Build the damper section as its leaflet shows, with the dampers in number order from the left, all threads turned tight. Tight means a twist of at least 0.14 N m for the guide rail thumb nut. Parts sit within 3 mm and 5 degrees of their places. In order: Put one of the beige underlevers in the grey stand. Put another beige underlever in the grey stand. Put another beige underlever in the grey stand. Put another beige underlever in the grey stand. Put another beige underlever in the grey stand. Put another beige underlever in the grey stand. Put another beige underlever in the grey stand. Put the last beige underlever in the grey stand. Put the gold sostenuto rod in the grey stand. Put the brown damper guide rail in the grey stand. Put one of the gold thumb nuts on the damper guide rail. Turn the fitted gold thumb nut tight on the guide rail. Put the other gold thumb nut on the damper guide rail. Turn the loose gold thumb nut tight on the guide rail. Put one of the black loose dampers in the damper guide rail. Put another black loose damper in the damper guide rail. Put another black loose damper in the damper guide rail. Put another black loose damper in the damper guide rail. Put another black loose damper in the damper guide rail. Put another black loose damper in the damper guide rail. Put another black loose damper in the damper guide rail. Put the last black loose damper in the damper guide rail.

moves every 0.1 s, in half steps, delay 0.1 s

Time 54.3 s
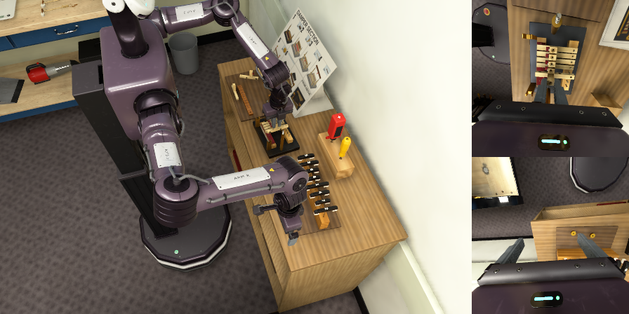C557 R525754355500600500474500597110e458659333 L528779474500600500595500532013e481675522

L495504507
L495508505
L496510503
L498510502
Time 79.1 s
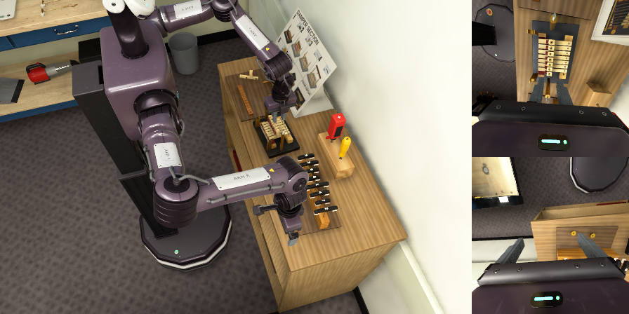C557 R525754354500600500474500597110e458659333 L529764473500600500595500531025e480669524

L473498603500514500500
L469510616500520500500
L467514626500524502500
L466516631500526502500e451494576
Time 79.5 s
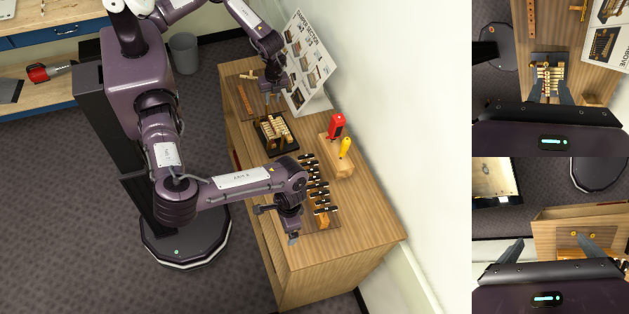C557 R525753355500600500474500597110e458659333 L523761496501600500598499521030e472664543

L464516633500526500500e444490572
L464516631500526500500
L466516631500526500500e441518566
L466516631500526500500e437528565
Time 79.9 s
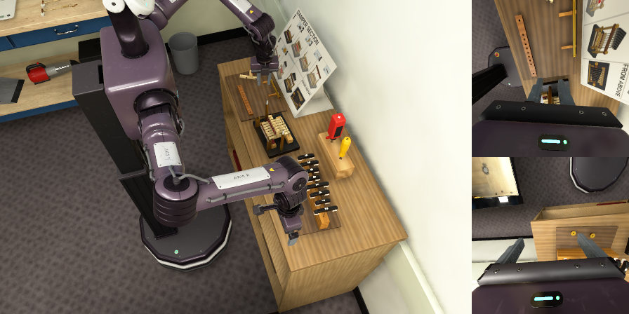C557 R525753355500600500474500597110e458659333 L516765525500600500600500501030e459662560

L466518631502524500500e439528554
L469518624502522500500e449524540
L471524613500518500500e455530533
L475544594500512500500e468538524
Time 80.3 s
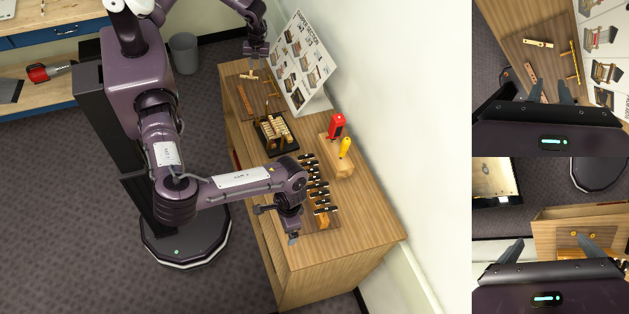C557 R525753355500600500474500597110e458659333 L509769553500600500598500483030e444668573

L479560573e483544516
L488558543e501538504
L493548518
L497532505
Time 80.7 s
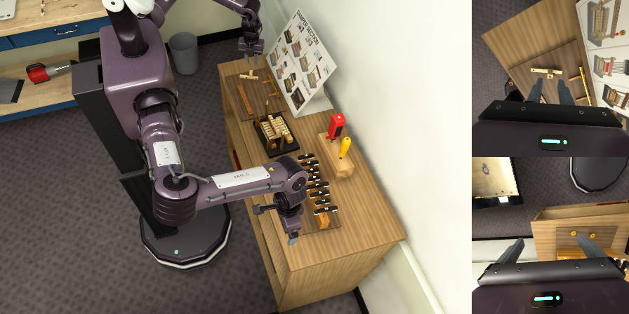C557 R525753355500600500474500597110e458659333 L505781569500600500597500477030e439676577

L498516500
hold
hold
hold
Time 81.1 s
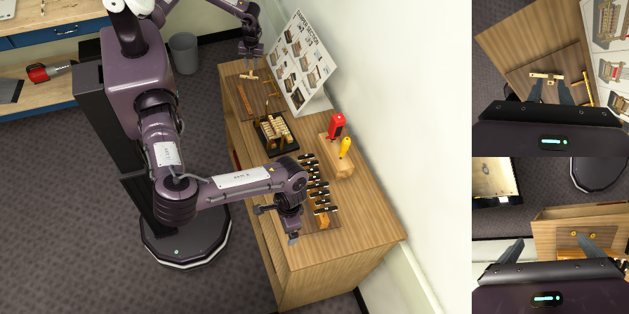C557 R525753355500600500474500597110e458659333 L505786570500600500597500477030e440679577

L498500500
L498508500
L498518500
L496524501
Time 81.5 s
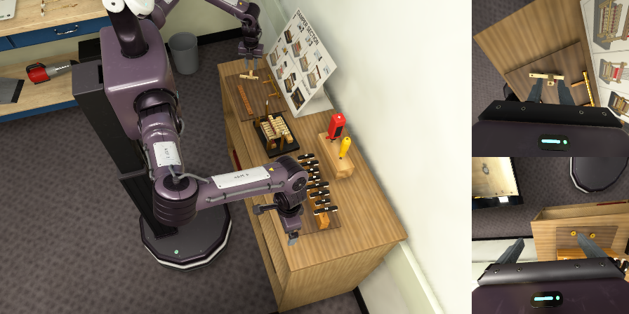C557 R525753355500600500474500597110e458659333 L505787570500600500597500478030e440679577

L496524499
L496518499
L498510500500500500470
hold
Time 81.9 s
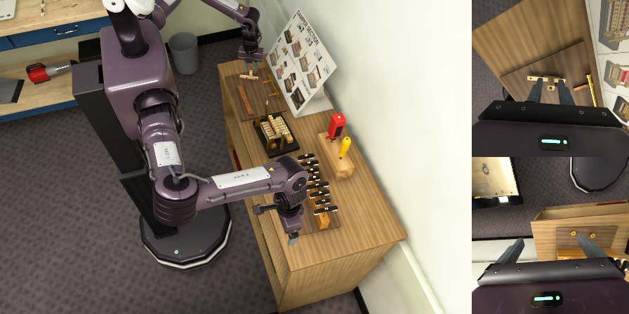C557 R525753355500600500474500597110e458659333 L504792570500600500597500478030e442681576

hold
hold
hold
hold
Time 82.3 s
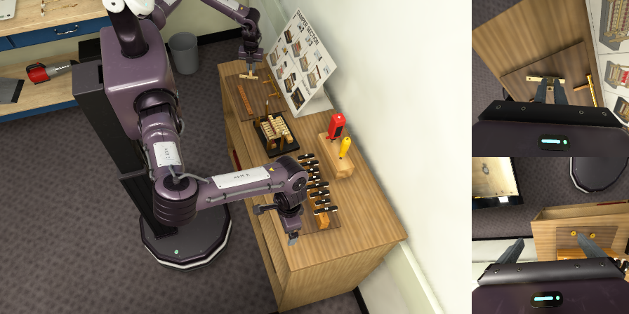C557 R525753355500600500474500597110e458659333 L504792570500600500597500478013e442682576

L498496500
L498484500
L498464500
L496432499
L496402499
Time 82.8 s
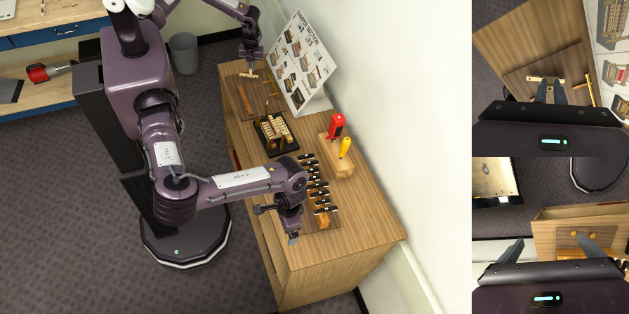C557 R525753355500600500474500597110e458659333 L505788570500600500597500478013e441680577

L500392490e484454503
L504398477500502500500e495456497
L506422466
L509450460500506502500
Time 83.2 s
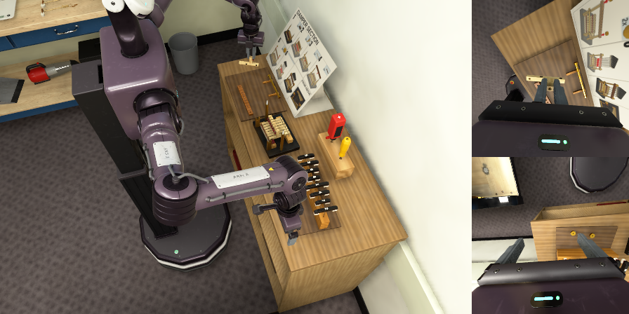C557 R524753355500600500474500597110e458659333 L505766567501600500597499477013e436671578

L510470455500514500500
L511480451498522500500
L512486443498538500500
L514488432500552500500
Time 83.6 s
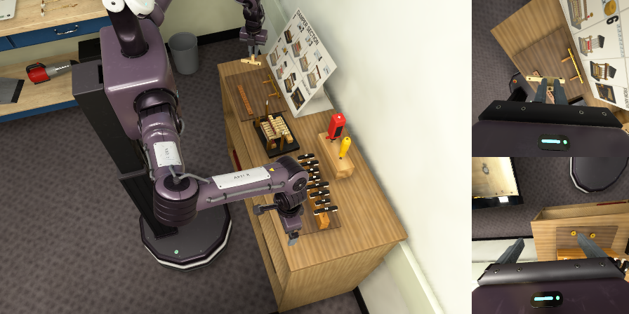C557 R525753355500600500474500597110e458659333 L508758558500600500594500467013e439668576

L519490415500570500500e549480466
L522488402500584500500e557476457
L523488396500590500500e558478452
L525488396498592498500e559480446
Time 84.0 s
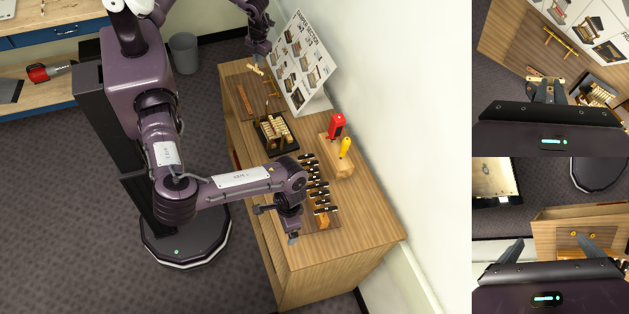C557 R525753355500600500474500597110e458659333 L513756536500600500559501419013e452662567

L523488396498592498500e558478438
L523488396498592500500
L521488398500592500500
L523488396500592498500
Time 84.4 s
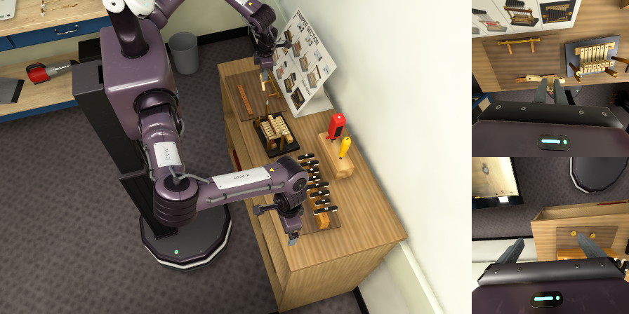C557 R525754355500600500474500597110e458659333 L519753513499600500491500400013e464657552

L523488396500592498500
L523488398498592500500
L521488406498584500500
L517490417500572498500
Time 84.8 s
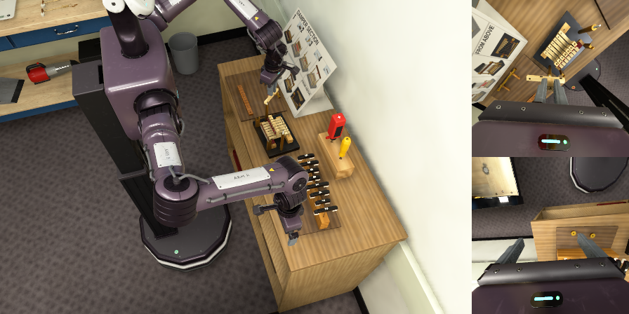C557 R525754354500600500474500597110e458659333 L524751492499600500434500425013e471655538

L514494432500556498500
L512498445498540500500e513496439
L511504451498526500500
L510514453500516498500
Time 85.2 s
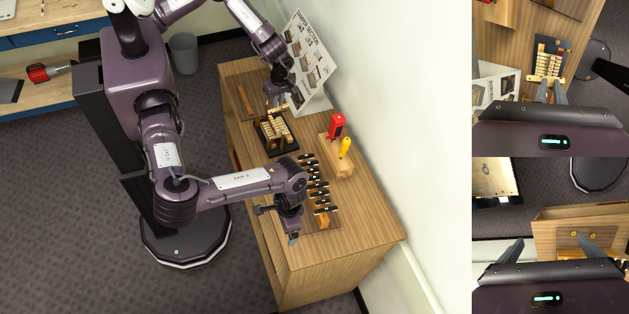C557 R525753354500600500474500597110e458659333 L528750474499600500407499463013e476653520

L508536454500508498500
L507558460
L504584477500500500500
L500598492
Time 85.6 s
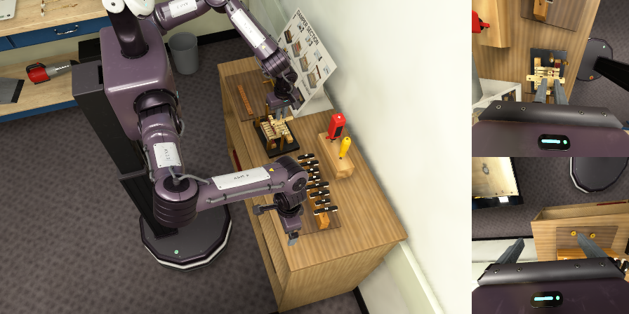C557 R525753354500600500474500597110e458659333 L531761465500600500405500468013e480662511

L498582498e515570491
L496554503e510560498
L495530505e505542495
L496516503e503526495
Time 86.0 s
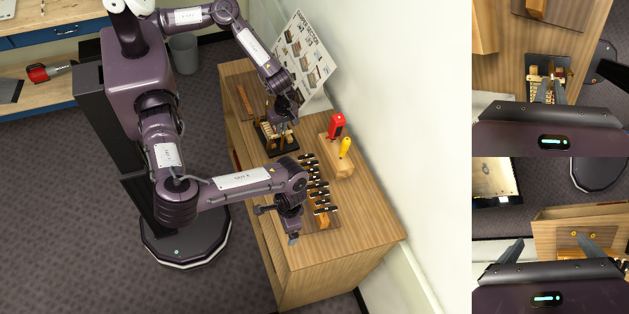C557 R525754355500600500474500597110e458659333 L531777464499600500405499468013e482674511

L496506501
hold
hold
hold
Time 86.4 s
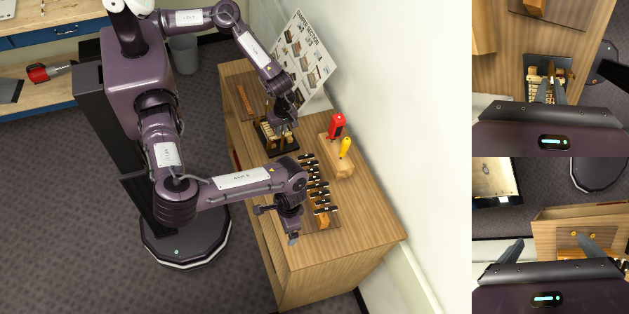C557 R525754354500600500474500597110e458659333 L531779464500600500405500468013e482675511

hold
hold
hold
L494498503
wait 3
